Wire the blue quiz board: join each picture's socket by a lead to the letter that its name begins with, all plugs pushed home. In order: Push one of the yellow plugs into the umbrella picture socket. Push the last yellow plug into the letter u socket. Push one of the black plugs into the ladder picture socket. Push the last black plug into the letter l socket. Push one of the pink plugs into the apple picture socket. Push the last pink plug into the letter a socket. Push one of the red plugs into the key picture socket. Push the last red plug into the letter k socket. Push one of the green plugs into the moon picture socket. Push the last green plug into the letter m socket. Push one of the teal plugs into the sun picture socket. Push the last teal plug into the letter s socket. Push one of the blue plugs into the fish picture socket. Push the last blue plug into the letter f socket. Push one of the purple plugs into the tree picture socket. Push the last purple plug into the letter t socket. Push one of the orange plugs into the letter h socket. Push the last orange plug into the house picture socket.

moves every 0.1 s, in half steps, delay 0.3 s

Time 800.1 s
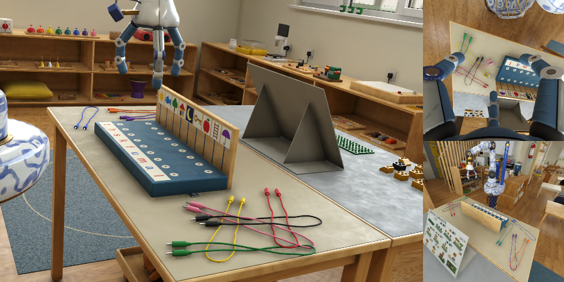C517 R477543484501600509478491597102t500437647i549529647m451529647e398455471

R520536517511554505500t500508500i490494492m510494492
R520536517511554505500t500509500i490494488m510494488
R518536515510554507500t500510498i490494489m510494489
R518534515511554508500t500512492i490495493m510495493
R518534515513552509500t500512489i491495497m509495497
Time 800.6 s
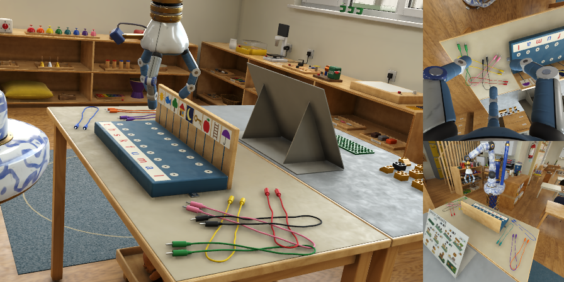C517 R483554489503598517530483594070t500449647i534519642m466519642e407456478

R518534515512552511500t500512488i495497499m505497499
R519532518511552512500t500510493i495497500m505497500
R519532518512552511500t500508496
R518532515512552511500t500506499
R518532515512552514500t500505500
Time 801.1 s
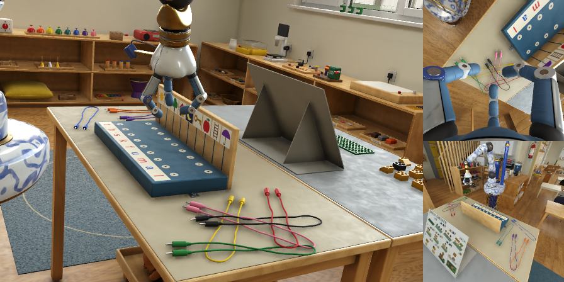C517 R488563494504597525574480564038t500468635i521512633m479512633e416459485

R519532518511552515500t500505500e534520529
R520532517511552515500t500503499i498499499m502499499e534522529
R520532517511552515500t500504498i495497497m505497497
R520532517513550516500t500500499i499499499m501499499
R522532518513550516500t500501501i501501501m499501501
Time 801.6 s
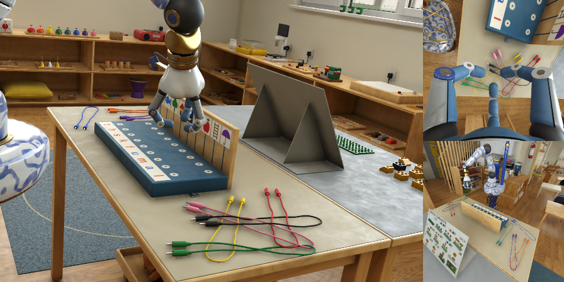C517 R493572499506594532598488518028t500477633i519511633m481511633e425463492

R522532518513550516500
R522532518513550519500t500500501
R523532516513550519500m499500500
R523534516513550519500
R522534518514548522500
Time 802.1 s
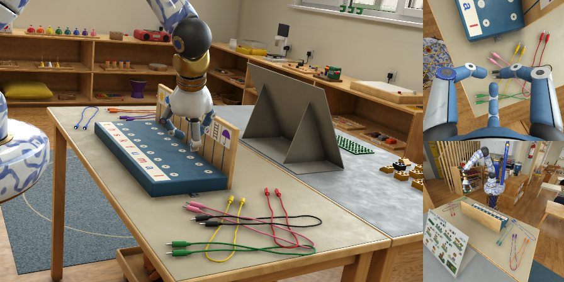C517 R499581504507591540595505470026t500479633i518510633m482510633e435470497

R523534516514548522500
R526534516514548522500e533536516
R526536518514548525500
R528538520514548525500
R527540517514548525500
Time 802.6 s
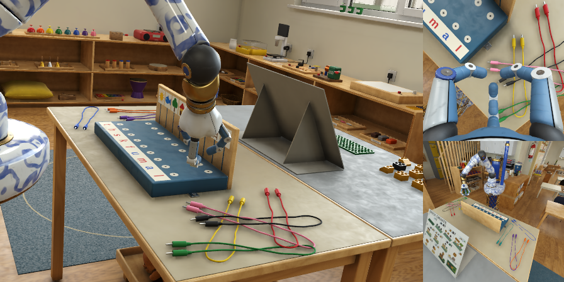C517 R506591508509588547568529433026t500479633i518511633m482510632e445479501

R527540517514546525500
R529542518513546526500
R532546520513546526500
R532548520513542526500
R531546519512534521500
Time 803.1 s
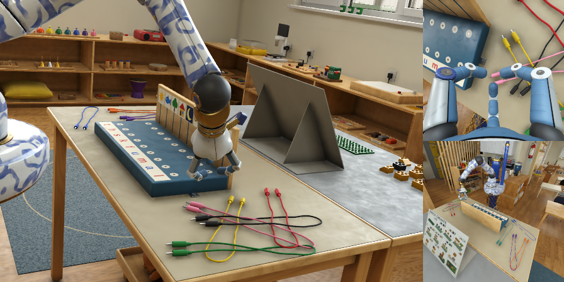C517 R513602514510583554522551417026t500479633i518511633m482510632e454490503

R527540517508524513500
R515524510504512505500
R505508503502504501500
R500500500
hold
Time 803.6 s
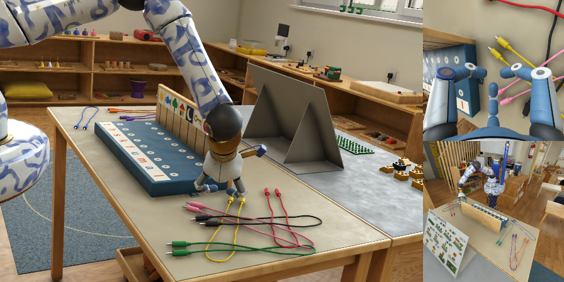C517 R521614519511580559485560421026t500479633i518511633m482510632e463503503

hold
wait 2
R509506509
R517516517
R518522523
R517524521e506528512
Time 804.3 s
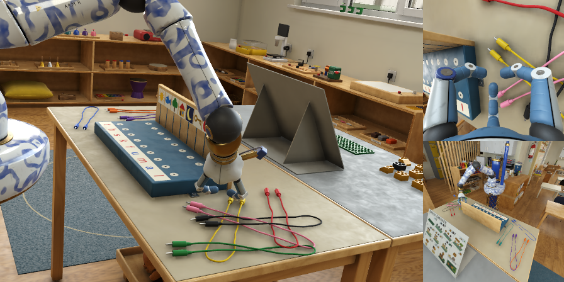C517 R521614519512580559484560422026t500479633i518511633m482510632e463504503

R511526515e504528515
R505526511498502499500e505520506
R501522508e503512502
R501516506t500503500i497498500m502499500e503512502
R500510503t500505500i496497500m504498500
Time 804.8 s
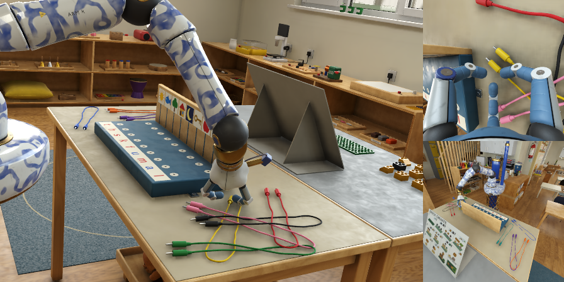C517 R526620524511580559484560422026t500479633i518511633m482510632e465511505

Rt500505500i496497500m504498500
R499506502t500504500i495498500m504498500
R499506502t500504500i495499500m504498500
R499506502t500504500i495499500m504498500
Rt500504500i495499500m504498500
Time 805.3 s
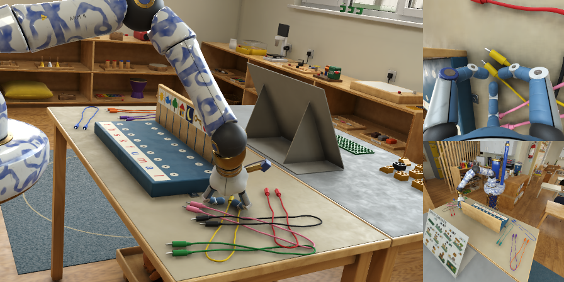C517 R526624525513580558484560421019t500483633i516508633m484509633e466513505

Rt500504500i495499500m504498500
R498500503t500499500i499501500m504498500
R498496503t500499500m504498500
R499490502m502499500
R500480500t500504498i495499497m503499497
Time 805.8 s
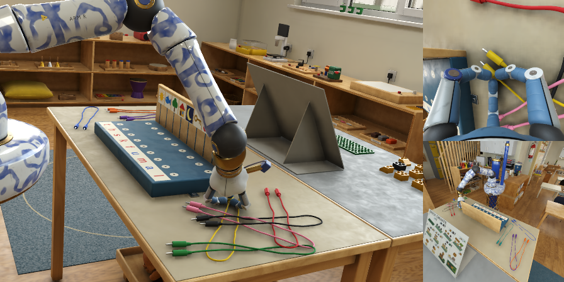C517 R526624525513580558484560421009t500488633i511505633m489505632e466513505

R500472500t500507497i491496495m506497495
R500470500t500508496i489494493m508496493
R500472500
R500482500
Rt500504498i489496493m510497494
